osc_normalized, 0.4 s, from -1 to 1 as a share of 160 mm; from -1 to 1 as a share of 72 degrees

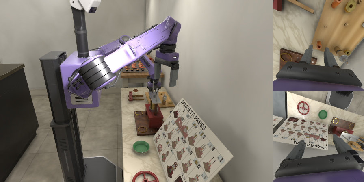R 438 -312 412, 0 0 -100, -41 91 0, 94. L 512 183 81, 0 -1 -100, 99 15 0, 40. Base. Camera 229 -991 673, 12 90 -41, 99 -12 1

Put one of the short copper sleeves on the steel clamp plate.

[0.000, 0.000, 0.000, 0.000, 0.000, 0.000, -1.00, 0.002, 0.011, -0.172, 0.000, 0.000, 0.000, 0.15, 0.000, 0.000, 0.000]
